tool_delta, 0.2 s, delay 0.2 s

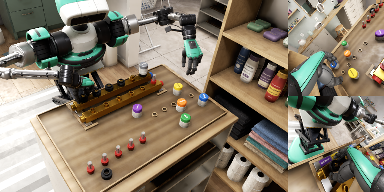R -228 768 849, 0 100 0, 34 0 94, 47, tips 14 16 124, 24 78 125, 6 78 126, -10 40 66, -22 40 59. L 246 684 990, -1 100 0, -30 0 95, 47, tips 15 -16 124, 24 -78 125, 6 -78 125, -10 -40 66, -21 -39 59. Base. Camera 1707, 4 66 75, 100 -6 0

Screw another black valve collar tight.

R498499500501499405501t500500500i499500500m500500500r500500500l500500500 L500500500500500500501t500500500i500500500m500499500r500500500l500500500 B500500500
